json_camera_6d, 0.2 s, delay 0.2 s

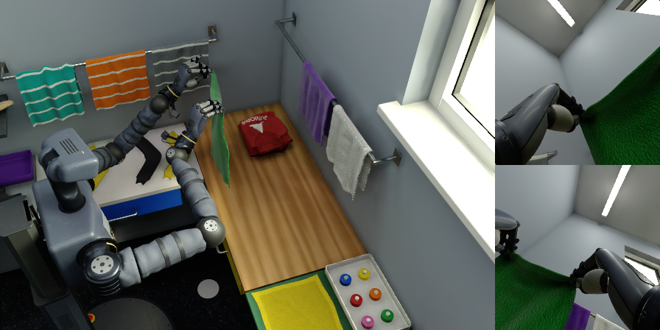R -111 -206 1725, 74 -46 48, -4 -75 -66, 0, tips 15 43 125, 22 52 126, 4 50 125, -12 47 121, -28 49 109. L -148 -350 1861, 90 -30 32, -3 70 72, 0, tips 16 -40 124, 22 -50 126, 5 -47 126, -12 -46 122, -28 -88 110. Base. Camera 2397, -1 -69 -73
{"right": {"position": [-0.111, -0.206, 1.725], "rotation": [-0.666, -0.473, 0.577, -0.041, -0.749, -0.661], "gripper": 0.000, "thumb": [0.015, 0.043, 0.125], "index": [0.022, 0.052, 0.126], "middle": [0.004, 0.050, 0.125], "ring": [-0.012, 0.047, 0.121], "little": [-0.028, 0.049, 0.109]}, "left": {"position": [-0.148, -0.350, 1.861], "rotation": [0.440, 0.650, -0.619, -0.025, 0.698, 0.715], "gripper": 0.000, "thumb": [0.016, -0.040, 0.124], "index": [0.022, -0.050, 0.126], "middle": [0.005, -0.047, 0.126], "ring": [-0.012, -0.046, 0.122], "little": [-0.028, -0.088, 0.110]}, "base": [0.000, 0.000, 0.000]}

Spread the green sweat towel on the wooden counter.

{"right": {"position": [-0.111, -0.206, 1.724], "rotation": [-0.666, -0.474, 0.577, -0.041, -0.749, -0.662], "gripper": 0.000, "thumb": [0.021, 0.083, 0.100], "index": [0.019, 0.026, 0.113], "middle": [0.005, 0.039, 0.119], "ring": [-0.012, 0.047, 0.121], "little": [-0.028, 0.049, 0.109]}, "left": {"position": [-0.148, -0.350, 1.860], "rotation": [0.440, 0.651, -0.619, -0.025, 0.698, 0.716], "gripper": 0.000, "thumb": [0.021, -0.079, 0.101], "index": [0.018, -0.027, 0.114], "middle": [0.005, -0.036, 0.119], "ring": [-0.012, -0.047, 0.122], "little": [-0.028, -0.089, 0.110]}, "base": [0.000, 0.000, 0.000]}
